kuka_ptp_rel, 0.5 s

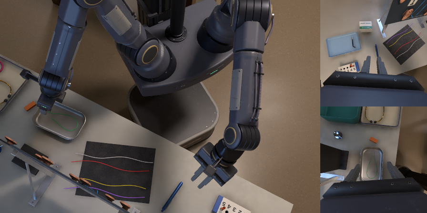R joints 72 -1 -10 127 130 -28 94, 37 -552 154, -27 -29 -92, -73 69 0, 80. L joints -49 63 -25 61 34 50 122, 531 -234 225, 12 -51 -85, -97 -24 1, 18. Torso joints 527. Camera 619 -413 1147, -35 19 -92, 46 89 0

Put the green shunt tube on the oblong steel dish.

END
